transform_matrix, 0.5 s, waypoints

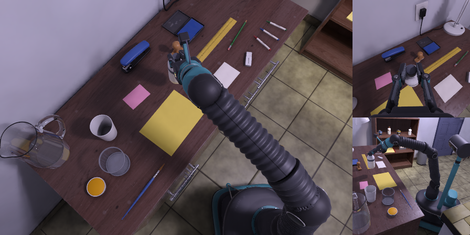R 625 372 208, 78 20 -59, 25 -97 0, 24. Camera 205 414 871, 32 -3 -95, -10 -99 0
matrix: 0.570 0.246 0.784 0.625 0.146 -0.969 0.198 0.372 0.809 0.002 -0.588 0.208; gripper: 0.024

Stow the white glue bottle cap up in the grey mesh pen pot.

matrix: 0.509 0.485 0.712 0.476 0.280 -0.875 0.395 0.495 0.814 -0.002 -0.581 0.249; gripper: 0.000
